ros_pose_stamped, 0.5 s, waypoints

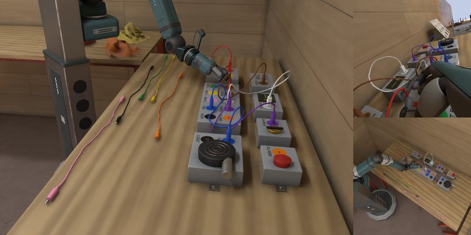R 235 -691 86, 69 -54 -47, -62 -79 0, 11, tips 17 29 106, 17 65 108, 6 43 74. Base. Camera -562 -1430 481, 54 70 -46, 79 -61 0
pose: {position: {x: 0.2351, y: -0.6915, z: 0.0855}, orientation: {x: 0.811, y: -0.281, z: 0.485, w: 0.168}}
gripper: {position: 0.0106}
thumb: {thumb_x: 0.0175, thumb_y: 0.0285, thumb_z: 0.1063}
index: {index_x: 0.0174, index_y: 0.0650, index_z: 0.1080}
middle: {middle_x: 0.0064, middle_y: 0.0433, middle_z: 0.0738}
base: {forward: 0.0000, left: 0.0000, turn_left: 0.000}

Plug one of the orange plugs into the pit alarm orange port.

pose: {position: {x: 0.1779, y: -0.5339, z: 0.1644}, orientation: {x: 0.926, y: -0.222, z: 0.291, w: 0.092}}
gripper: {position: 0.0134}
thumb: {thumb_x: 0.0175, thumb_y: 0.0265, thumb_z: 0.1063}
index: {index_x: 0.0174, index_y: 0.0670, index_z: 0.1080}
middle: {middle_x: 0.0063, middle_y: 0.0433, middle_z: 0.0740}
